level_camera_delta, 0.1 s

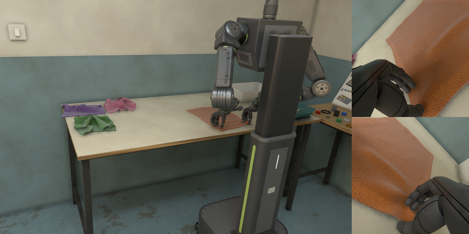R 470 635 1660, 0 100 0, -44 0 90, 28, tips 13 19 105, 18 59 105, 3 60 105, -10 60 102, -23 61 91. L 289 637 1569, 0 100 0, 44 0 -90, 29, tips 13 -19 104, 18 -60 105, 4 -60 105, -11 -60 102, -23 -62 92. Base. Camera 658, 2 36 93, 100 -6 0

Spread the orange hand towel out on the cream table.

R501489501500500500499t500500500i500500500m500500500r500500500l500500500 L499488500t500500500i500500500m500500500r500500500l500500500 B500500500
